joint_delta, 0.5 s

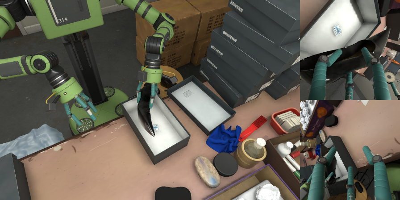R joints 74 42 -74 111 -128 70 77, 577 -95 992, 59 25 -77, -2 -95 -32, 70. L joints 50 40 -46 101 60 -75 -56, 577 140 934, 43 -36 -83, 87 -8 48, 62. Torso joints 731. Camera 1013 -82 1594, -53 29 -80, 47 88 0

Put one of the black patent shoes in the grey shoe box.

R500501500500500500500500 L451495502456503569473494
